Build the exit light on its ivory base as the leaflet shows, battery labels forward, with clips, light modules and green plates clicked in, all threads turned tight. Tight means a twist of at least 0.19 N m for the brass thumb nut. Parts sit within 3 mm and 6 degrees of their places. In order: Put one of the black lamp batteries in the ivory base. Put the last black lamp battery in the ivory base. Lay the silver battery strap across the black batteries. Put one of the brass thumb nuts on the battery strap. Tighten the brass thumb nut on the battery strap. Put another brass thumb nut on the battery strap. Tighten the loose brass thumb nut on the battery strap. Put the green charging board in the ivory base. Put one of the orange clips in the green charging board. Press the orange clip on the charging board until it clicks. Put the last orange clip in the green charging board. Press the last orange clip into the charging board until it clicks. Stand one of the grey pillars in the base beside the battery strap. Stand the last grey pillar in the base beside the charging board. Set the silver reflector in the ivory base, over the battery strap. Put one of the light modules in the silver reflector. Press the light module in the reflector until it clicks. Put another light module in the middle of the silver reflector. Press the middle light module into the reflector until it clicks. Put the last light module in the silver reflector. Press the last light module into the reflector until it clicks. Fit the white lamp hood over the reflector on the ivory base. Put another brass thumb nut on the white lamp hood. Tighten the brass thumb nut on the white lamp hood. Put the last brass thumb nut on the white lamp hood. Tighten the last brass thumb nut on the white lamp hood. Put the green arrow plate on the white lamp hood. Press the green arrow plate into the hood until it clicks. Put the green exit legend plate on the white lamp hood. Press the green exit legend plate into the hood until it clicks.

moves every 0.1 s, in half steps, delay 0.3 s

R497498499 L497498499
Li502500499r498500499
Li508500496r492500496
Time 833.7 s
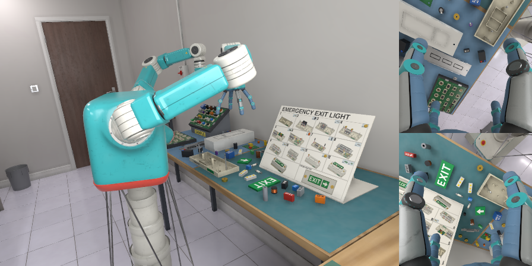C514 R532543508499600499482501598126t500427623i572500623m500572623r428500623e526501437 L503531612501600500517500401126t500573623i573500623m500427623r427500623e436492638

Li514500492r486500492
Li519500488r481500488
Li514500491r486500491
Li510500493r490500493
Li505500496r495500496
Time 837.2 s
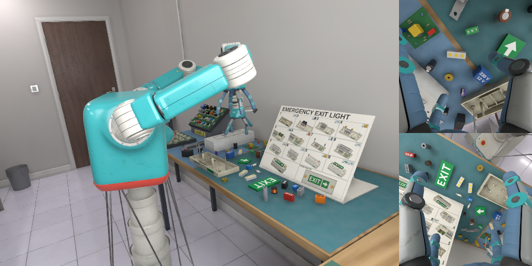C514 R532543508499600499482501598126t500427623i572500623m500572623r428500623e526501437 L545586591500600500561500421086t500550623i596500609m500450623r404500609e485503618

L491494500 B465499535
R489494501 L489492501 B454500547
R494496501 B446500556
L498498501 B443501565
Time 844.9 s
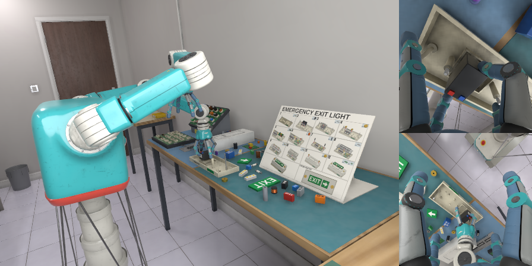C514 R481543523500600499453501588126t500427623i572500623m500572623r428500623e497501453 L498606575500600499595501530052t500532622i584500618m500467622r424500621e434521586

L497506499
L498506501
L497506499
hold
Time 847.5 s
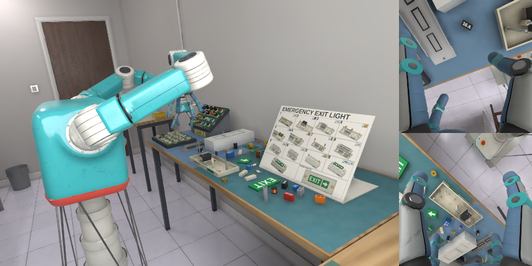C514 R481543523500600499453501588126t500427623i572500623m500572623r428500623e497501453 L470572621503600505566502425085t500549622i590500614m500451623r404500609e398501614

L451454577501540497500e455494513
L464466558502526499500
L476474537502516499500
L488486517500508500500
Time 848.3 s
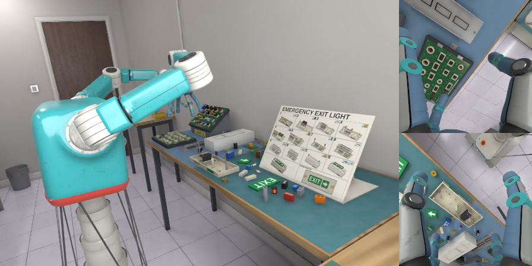C514 R481543523500600499453501588126t500427623i572500623m500572623r428500623e497501453 L455558646507600504525502403085t500549622i590500614m500451623r404500609e382500620

hold
L499498498
hold
hold
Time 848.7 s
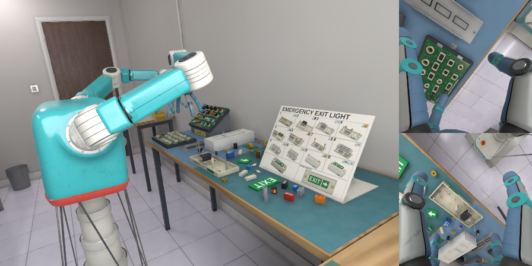C514 R481543523500600499453501588126t500427623i572500623m500572623r428500623e497501453 L455558646507600504525502403085t500549622i590500614m500451623r404500609e383500620

hold
B503500504
B514500514
B528501530
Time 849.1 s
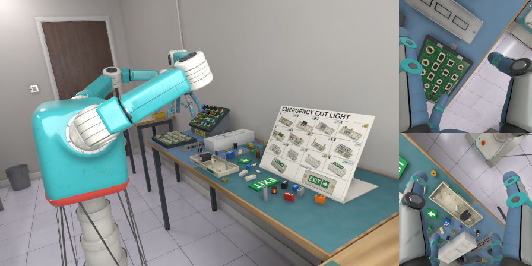C514 R481543523500600499453501588126t500427623i572500623m500572623r428500623e497501453 L455558646507600504525502403085t500549622i590500614m500451623r404500609e383500620

L502502504 B540502544
R503500505 L500502504 B550503554
R499498503 L498498501 B557505558
L499500503 B558506556
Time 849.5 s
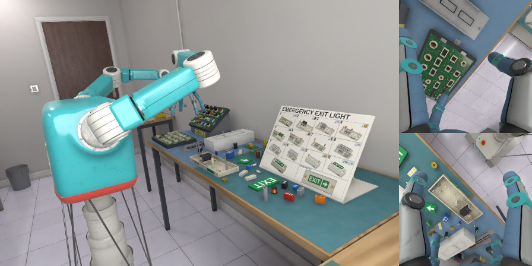C514 R486543532500600499448500585126t500427623i572500623m500572623r428500623e504501461 L453558653507600505530503405085t500549622i590500614m500451623r404500609e383500623

B556507547
L499496498 B550509533
B541510519
L501496497 B528511505
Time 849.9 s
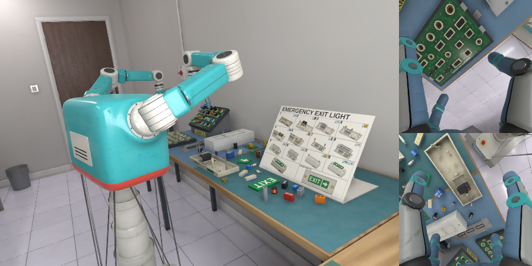C514 R495543564500600499431501572126t500427623i572500623m500572623r428500623e527501497 L436558676506600506550503414085t500549622i590500614m500451623r404500609e375500630

R496494493 L497494495 B514512489
B506513475
B505512475
L499498503 B508511468
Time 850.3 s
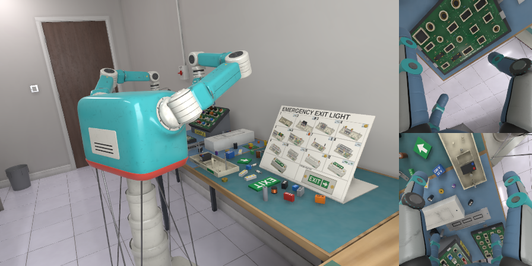C514 R500543583500600499424501565126t500427623i572500623m500572623r428500623e540501524 L430559688505600506559502419085t500549622i590500614m500451623r404500609e371500636

R498500501 B511510452
L505498497 B513509437
R503498496 B515507426
L502498499 B517505420
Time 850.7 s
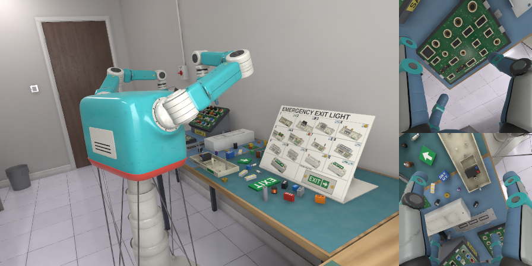C514 R507543577500600499430501572126t500427623i572500623m500572623r428500623e542501515 L447558689506600506551502414085t500549622i590500614m500451623r404500609e386500643

R502498499 B517503416
B517501417
B516498425
B515495435
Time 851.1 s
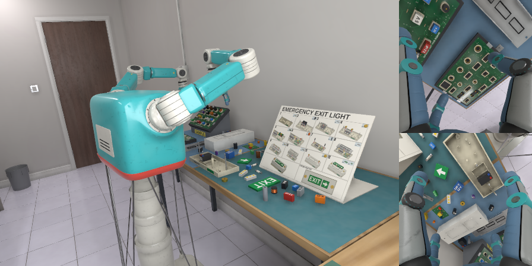C514 R519543567500600499443501582126t500427623i572500623m500572623r428500623e543501502 L481558686507600505535502406085t500549622i590500614m500451623r404500609e407500652

B512493449
B510490466
R496496502 L495496503 B507488481
L494496501 B503487496
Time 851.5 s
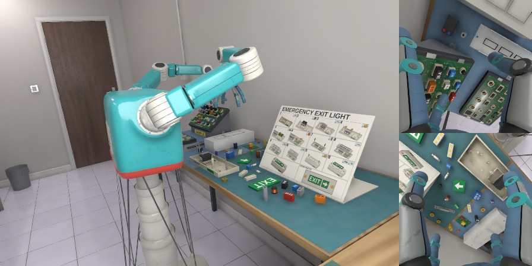C514 R533543550500600499464501593126t500427623i572500623m500572623r428500623e541501481 L522558676508600504513502401085t500549622i590500614m500451623r404500609e443500658

R495496503 L492496502
hold
hold
hold
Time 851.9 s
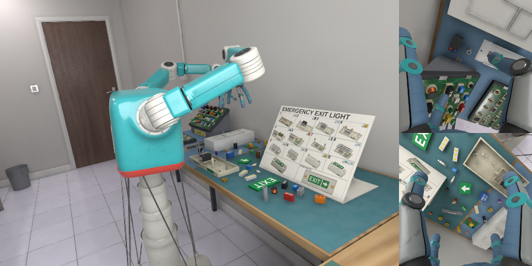C514 R536543547499600499468501595126t500427623i572500623m500572623r428500623e540501475 L531559673508600503509503400085t500549622i590500614m500451623r404500609e455500659

L498498501
hold
hold
hold
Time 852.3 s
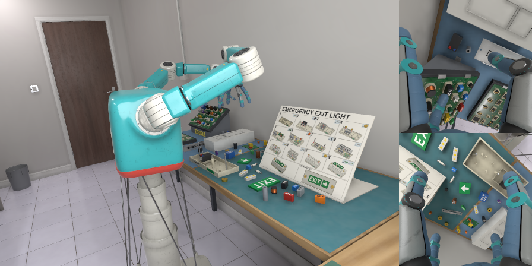C514 R536543547499600499468501595126t500427623i572500623m500572623r428500623e540501476 L530558673508600503509502400085t500549622i590500614m500451623r404500609e454500659

L510496506 B500500500
L522500514
L531530518
L541568524
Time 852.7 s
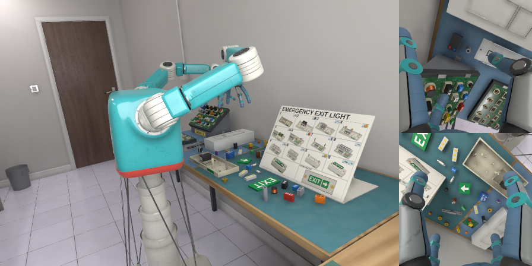C514 R536543547499600499468501595126t500427623i572500623m500572623r428500623e540501476 L530558673508600503509502400085t500549622i590500614m500451623r404500609e454500659

L535596521
L517606512
L505604506
L502594504
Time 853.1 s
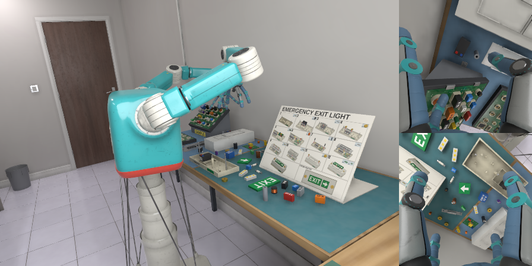C514 R536543547500600499468501595126t500427623i572500623m500572623r428500623e539501476 L538569677508600503508502400085t500549622i590500614m500451623r404500609e463506657

L500572500
L498546501t500500501
L498520501
Lm500499500
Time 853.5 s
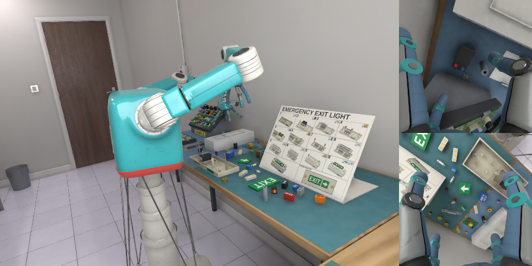C514 R536543547500600499468501595126t500427623i572500623m500572623r428500623e540501476 L540592679508600503508502400085t500549622i590500614m500451623r404500609e469519657

hold
hold
hold
L498514501t500497500i506500494m500504501
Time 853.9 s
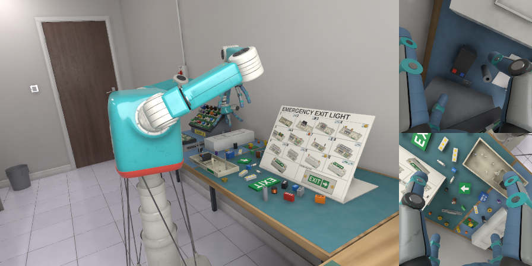C514 R536543547500600499468501595126t500427623i572500623m500572623r428500623e540501476 L540595679508600503508503400085t500550623i590500614m500451623r404500609e469521657

L499534503500502500500t500496500m500505500e510516493
L502552504t500496500m500505500
L503558501t500497500m500505500
L502550499t500496500m500505500
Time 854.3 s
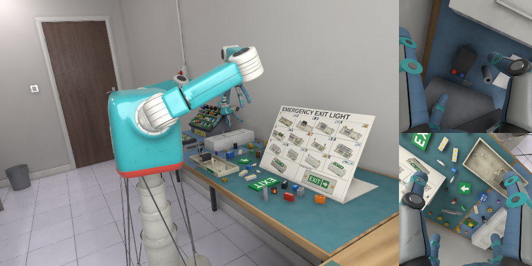C514 R536543547500600499468501595126t500427623i572500623m500572623r428500623e540501476 L540598679508600503508503400082t500548623i591500613m500452623r404500609e469522657

L503530501t500496500m500505500
L500512500t500495500m500505500
L499500498t500495500m500505500
Lt500495500m500505500
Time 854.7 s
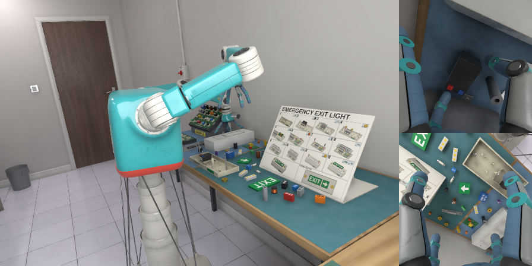C514 R536543547500600499468501595126t500427623i572500623m500572623r428500623e540501476 L541609680508600503508503400072t500543623i592500612m500458623r404500609e472529655

Lt500495500m500505500
Lt500494500m500502500
Lt500499500
Lt500487496i503500498m500520494r502500502
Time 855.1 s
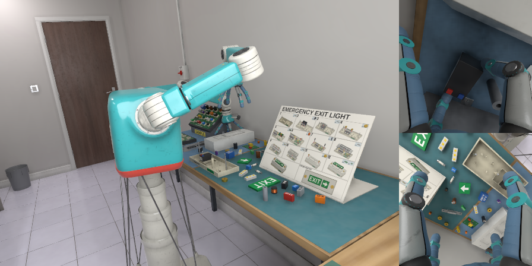C514 R535543547500600499468501595126t500427623i572500623m500572623r428500623e540501476 L541610680508600503508503400061t500537623i592500612m500463623r404500609e473530655

Lt500475489i501500500m500538482r505500504
Lt500466483i497500502m500546472
Li494500505r505500504
Lt500467483i495500504m500545472r505500504
